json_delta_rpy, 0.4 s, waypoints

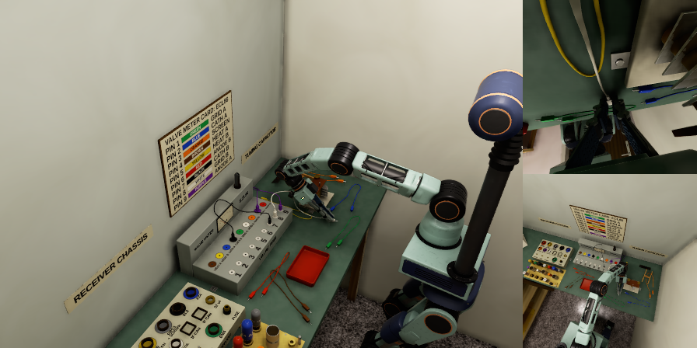R 473 -86 23, -68 -19 -70, 28 -96 -1, 11. Base. Camera -104 1265 1226, 47 -68 -56, -83 -56 0

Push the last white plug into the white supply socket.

{"arm": {"position": {"x": 6.3, "y": 24.6, "z": 61.4}, "rotation": {"roll": 0.8, "pitch": -10.1, "yaw": -0.1}, "grip": 0.00}, "base": {"forward": 0.0, "left": 0.1, "turn_left": 0.0}}
